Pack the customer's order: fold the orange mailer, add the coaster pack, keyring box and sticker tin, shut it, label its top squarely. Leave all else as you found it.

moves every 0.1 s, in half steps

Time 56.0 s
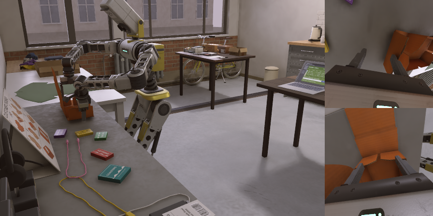C518 R347621697499600499590502543090e355550767 L385626615481590539462457581069e466571582

L478478539526500511500
L470468557525500513500
L466472567525500513500
L465484568525500510500
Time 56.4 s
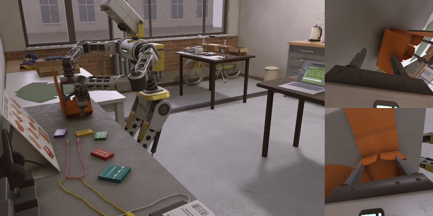C518 R347621697499600499590501543090e355550767 L380620625473579556466438571069e466574583

L466496567515500506500e473514511
L469504563508500503500
L470512557
L474520552498500499500
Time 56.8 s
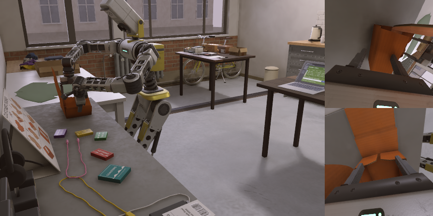C518 R347621697499600499590501543090e355550767 L374619639470573562469431566070e459577585

L471520546488498499500
L467514538478494500500
L468516522471490500500
L476522510465490498500
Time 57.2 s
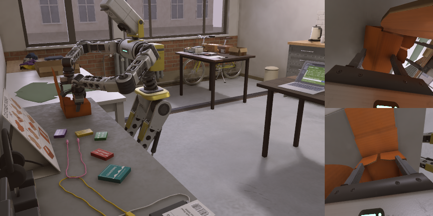C518 R347621697499600499590501543090e355550767 L368623648468581550466441573070e450577589

L486526503462490498500
L493524500461492497500
L497526493461494497500
L500526490464494500500
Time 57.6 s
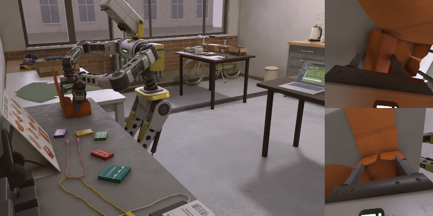C518 R347621697499600499590501543090e355550767 L366627648467592523460464585070e442575592

L502524487464494502500e475490512
L501522484467494506500
L500514490479498505500
hold
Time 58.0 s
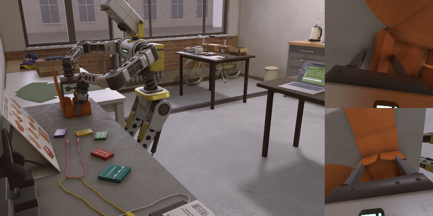C518 R347621697499600499590501543090e355550767 L367631645463593501458482589070e438574594

L499504497
hold
L499504497497500498460
L500508493484498501460
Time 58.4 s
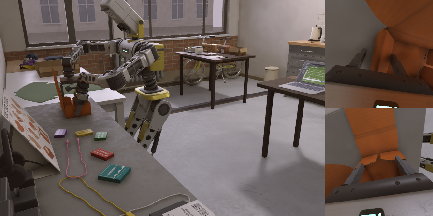C518 R347621697499600499590501543090e355550767 L367631645463593501458483589058e438574594

L499512487473498508460
L499512484470498508478
L495512489475498507500
L492512494485500504500
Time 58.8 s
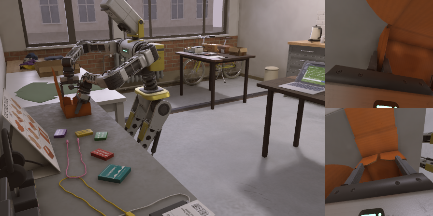C518 R347621697499600499590501543090e355550767 L368632643459589482457498590010e434574597

L493514495
L492518497
L492522497500500500497
L494534498500500500506
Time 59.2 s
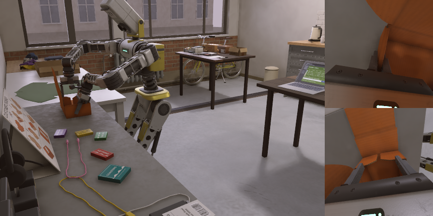C518 R347621697499600499590502543090e355550767 L368633643458588480457500590009e434575598

L494546498
L496542499
L497534501
hold
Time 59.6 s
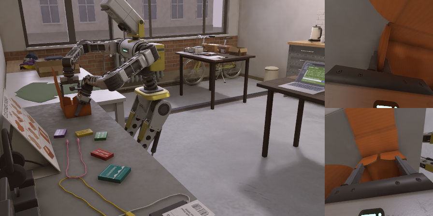C518 R347621697499600499590501543090e355550767 L367635643457588479457500590009e434576598

hold
hold
hold
hold
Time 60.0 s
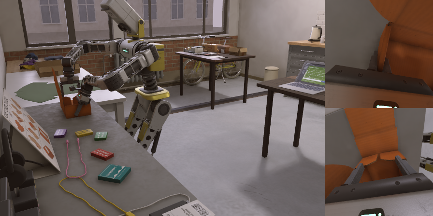C518 R347621697499600499590501543090e355550767 L367635643457588479457500590009e434576598

hold
hold
L498534496496502495511
L499538494492502494500
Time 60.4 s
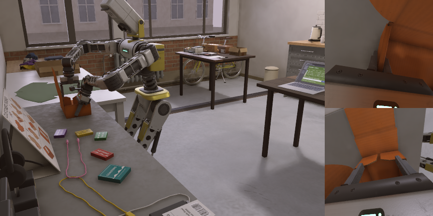C518 R347621697499600499590501543090e355550767 L367636643458588479457501590020e434576598

L499540494493500495500
L496542495
L496542495
hold
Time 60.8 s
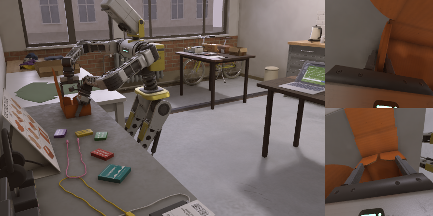C518 R347621697499600499590501543090e355550767 L368636643460589478458503591020e433576599

L495530494e497506505
L495520494
L495518494
hold
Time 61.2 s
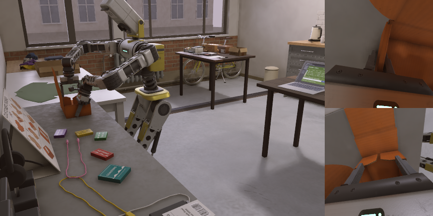C518 R347621697499600499590501543090e355550767 L368636643461589478458504591020e433575599

hold
R497498515502494497480
R486468527504482498500
R464466546501454503500
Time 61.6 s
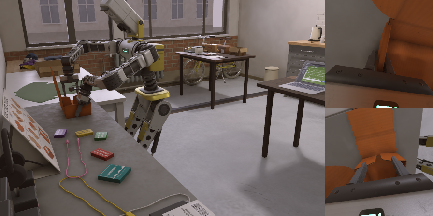C518 R346618700501600500588499548070e355549769 L368636643461589477458504591020e433575599

R449486564499426502500
R440504577500414500500
R438512579501412498500
R440520580503412499500
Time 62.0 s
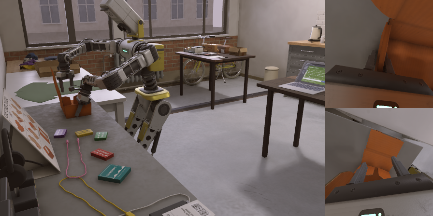C518 R334616715500600500546500589070e359549781 L368636643460589478458504591020e433575599

R442526581504410501500e516504537
R443530582507410500500e516502530
R446534579507414500500e513506523
R455550566504428501500e510516517
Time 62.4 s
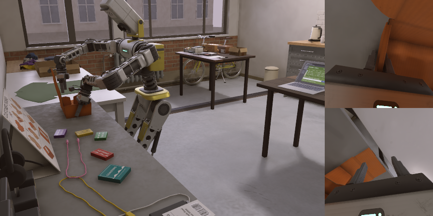C518 R322622733499600503482497598070e363550788 L368636643460589478458504591020e433575599

R466566549504446501500e504520505
R480574525504470501500e497520493
R491568506502488501500
R498542499
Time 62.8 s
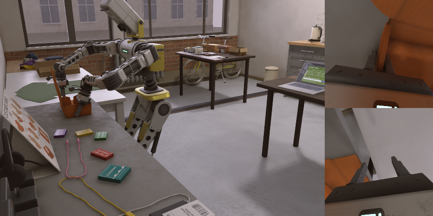C518 R318636740498600505457495590070e363555788 L368636643460589478458504591020e433575598

hold
hold
R498502499
hold
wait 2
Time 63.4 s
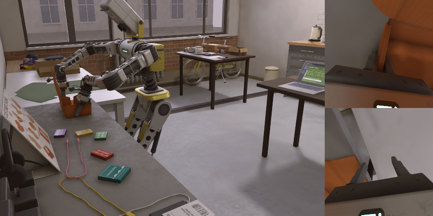C518 R318638740497600505457495590070e363555787 L368636643460589478458504591020e433575599

R502502487
R507502476
R505502479
hold
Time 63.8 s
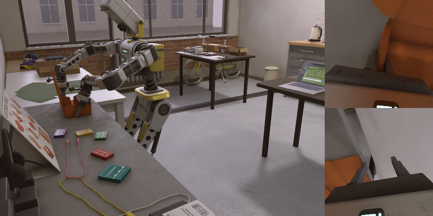C518 R319638738497600505458494590069e362555786 L368636643460589478458504591020e433575598

R502490489495498497500
R503478488489498495500
R505472482481498489500
R509472477473498486500
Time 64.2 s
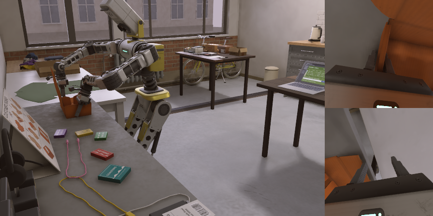C518 R319633737502600497457504590068e363555788 L368636643460589478458504591020e433575598

R511474474469500486500
R513480470467500485500
R513488467468498483500
R513496467470498484500
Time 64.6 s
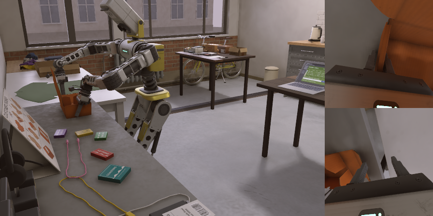C518 R321628732512596474459529586069e366555792 L368636643460589478458504591020e433575598

R516508462475500487500
R521516456480500491500
R527498450481498489500
R532468454476500489500
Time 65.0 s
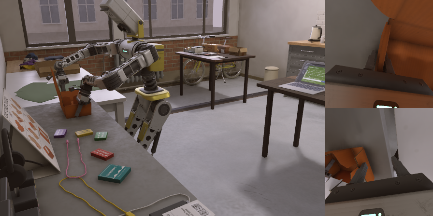C518 R326627723520589458461546580069e366558792 L368636643460589478458504591020e433575598

R537458450475500487500
R542462442475500487500e502498504
R545472438475498487500e500500500
R545484438476498489500
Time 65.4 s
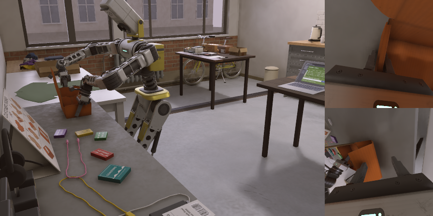C518 R335619711527577442466564569070e367557794 L368636643460589478458504591020e433575599

R545498438484500491500
R544506440493500495500
R541514448
R534520453
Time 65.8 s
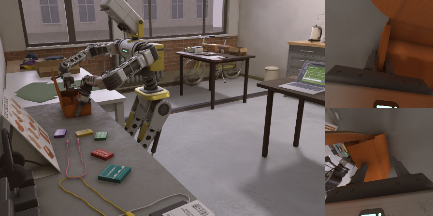C518 R344620699529573438469568566070e366559792 L368636643460589478458504591020e433575599

R522520454507502507500
R513518453516506516500
R500518464520510524500e478476465
R493522475522510527500
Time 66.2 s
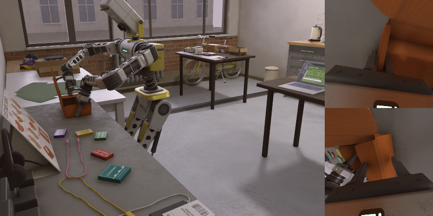C518 R347623691516582446464556574070e362558786 L368636643460589478458504591020e433575599

R493526485525508527500
R495526494528508526500
R494524501527508528500
R491524506523508530500
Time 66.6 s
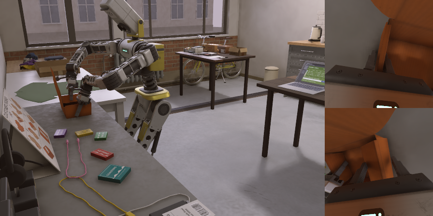C518 R346628690495592462459533585070e358553779 L368636643460589478458504591020e433575599

R488524511520506531500
R487522513516506530500
R490514508509504518500
hold
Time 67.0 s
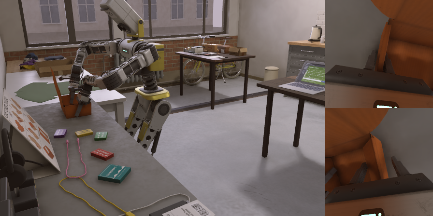C518 R345631692478593471458518589070e357553775 L368636643460589478458504591020e433575599

R496504499502500501500
hold
R497502501
R496504502502500501460
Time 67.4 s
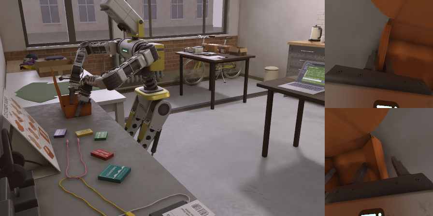C518 R345631692477593471457517589070e357554775 L368636643460589478458504591020e433575599

R494508505508500513460
R492512509512502525460
R489512509512504528476
R488514507510502524500
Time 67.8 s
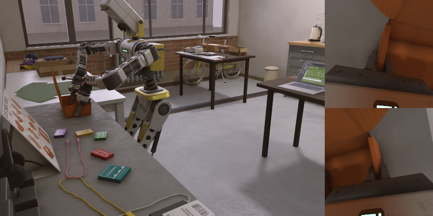C518 R343633694462590479457503590011e356555772 L367636643460589477458504591020e433575599

R495512497504500515500
R495514497501500506500
R496516495
R496522495
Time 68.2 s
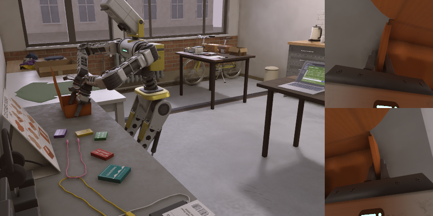C518 R343633694457588480457500590009e356556770 L367636643460589477458504591020e433575599

R498534496
R498542496
R501538496
hold
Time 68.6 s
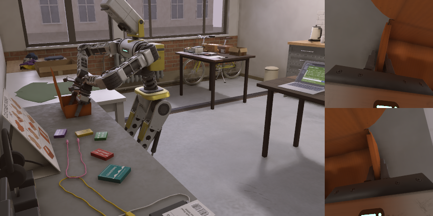C518 R343635694457588480457499590009e356557769 L367636643460589477458504590020e432575599

hold
hold
hold
R498532499504498501511
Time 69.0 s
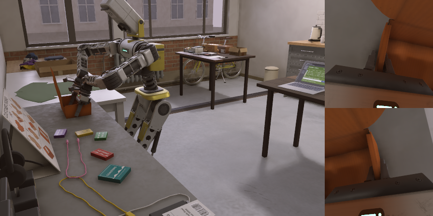C518 R343636694457588480457499590009e356557769 L367636643460589477458504590020e433575599

R497538501509498504500
R496542502
R497544501
R496544499502502504500
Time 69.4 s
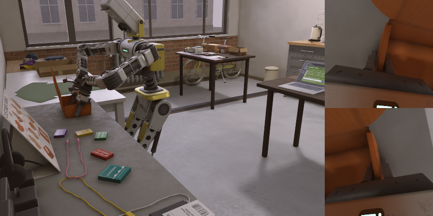C518 R343637694458589483456497590020e355557768 L367636643460589477458504590020e432575599

R496542499
R496530499
R496520499
R494518498
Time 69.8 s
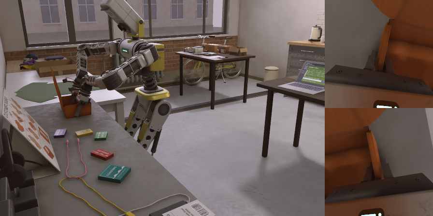C518 R343636694459589483456496590020e355557768 L367636643460589477458504590020e433575599

hold
hold
hold
R498512496496502502505 L497512498501498506505
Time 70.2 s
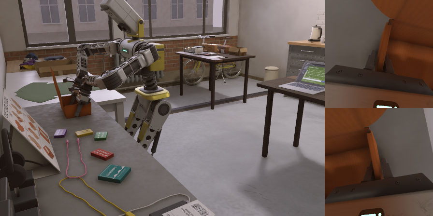C518 R343636694458589483456496590020e355557768 L367636643460589478457504590020e432575599

R500494493491502499500e502496508 L496496499505498506500
R497454493 L496458499
R497412498496502502500 L498418496501500506500
R503390507 L508400491e505450479
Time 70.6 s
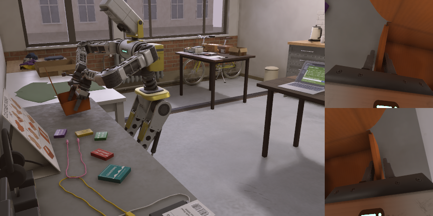C518 R343623694459589480457501590025e356552771 L367624642458589480457500590025e433572596

R506390516500502500500 L522408481500498500500e514448473
R507396529505502493500 L544428465503496492500
R511400541507502486500 L564450449507494486500
R508402559509506484500 L580472422505490479500
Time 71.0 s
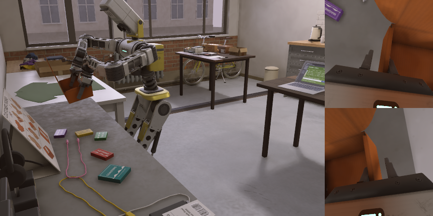C518 R348601696465592481456501590036e358541777 L375606641460591489458493590035e439562590

R499400579509508484500e539462570 L592492394500488476500
R496508502497498498500 L497510501500502500500
R496502502
L503504495500502500506
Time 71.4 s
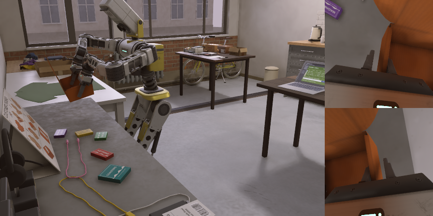C518 R349601696464592483456499590027e358539775 L375606642460591489457492590027e439562590

hold
L501506491498500499500
R498502503498500499500
hold
R496506502 L500508493
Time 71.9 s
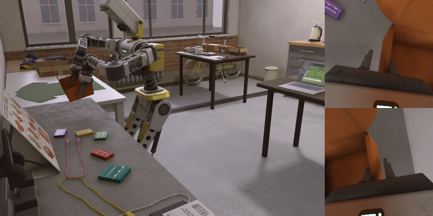C518 R349601696464592482456500590027e358539776 L375606642460591489457492590034e439562590

R493516500497500501500 L500514490497500501500
R492530497494500501500 L497526486494500501500
R490542493492500502500 L494538484493500503500
R488554489492500502500 L492548480493500503500
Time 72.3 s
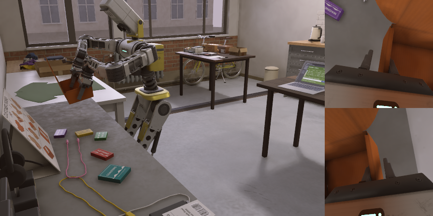C518 R348606694463591479456503590026e358542776 L374610640459590486457494590034e440564590

R489564488492500502500 L493554478492500502500
R488570489492500502500 L493558478491500503500e506520502
R488572489491500503500 L492562480491500503500e505522503
R490570490492500502500 L495562482492500502500e505524503
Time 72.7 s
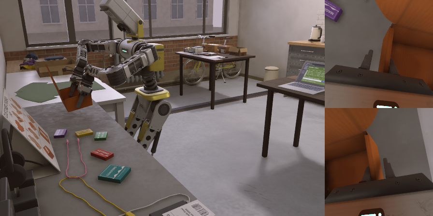C518 R346620691461588474456507589026e356550774 L372621637457588481457499590034e440569591

R492568494494498501500 L497562486494500501500e507526505
R494562498 L498558489e505524506
R496552502 L500552493497500501500
R498540503 L502542494
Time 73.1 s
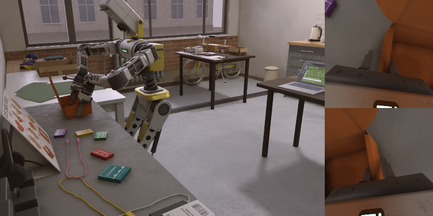C518 R345632689461587472455509589026e356557771 L372633635456587479457501590034e441573592

R499530504 L503532495
R497520505 L503520495
R498516506 L503518495
hold
